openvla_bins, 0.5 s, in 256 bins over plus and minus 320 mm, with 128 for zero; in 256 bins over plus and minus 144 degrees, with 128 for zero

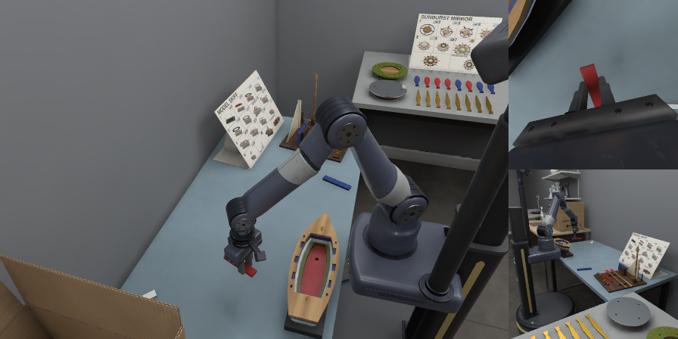R -27 286 1095, 3 77 64, -63 52 -58, 23. Base. Camera 1788, -4 -77 -64

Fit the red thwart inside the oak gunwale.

177 119 104 128 119 121 0 128 128 128
